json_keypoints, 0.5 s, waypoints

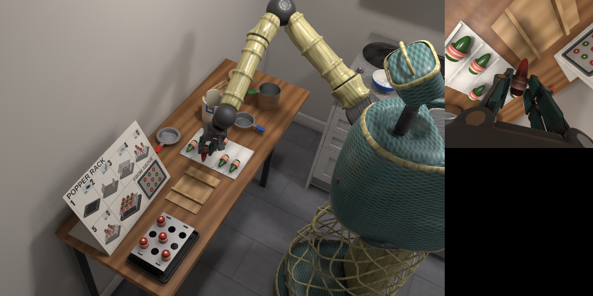R 686 -199 136, 28 -16 -95, 96 6 27, 32. Base. Camera 716 1007 1464, -5 -67 -74, -100 1 6
{"arm": {"points": [652.6, -179.5, 249.2, 661.0, -200.6, 128.5, 710.7, -197.8, 142.6]}, "base": [0.0, 0.0, 0.000]}

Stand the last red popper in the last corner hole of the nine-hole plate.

{"arm": {"points": [665.9, 39.4, 245.1, 704.4, -20.3, 145.2, 745.3, 5.2, 158.2]}}
